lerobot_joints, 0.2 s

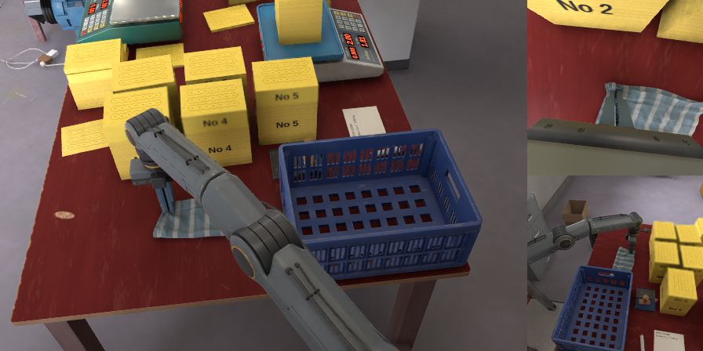R joints -33 68 29 0 83 33, 779 452 15, 0 0 -100, 1 -100 0, 4. Torso joints 478. Camera -119 242 1082, 67 -3 -74, -10 -99 -5
{"j1.pos": -33.1, "j2.pos": 67.8, "j3.pos": 29.2, "j4.pos": 0.2, "j5.pos": 82.9, "j6.pos": 32.6, "grip.pos": 3, "t1.pos": 477.6}

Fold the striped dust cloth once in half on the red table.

{"j1.pos": -32.8, "j2.pos": 67.1, "j3.pos": 30.9, "j4.pos": 0.3, "j5.pos": 82.0, "j6.pos": 32.3, "grip.pos": 0, "t1.pos": 477.6}
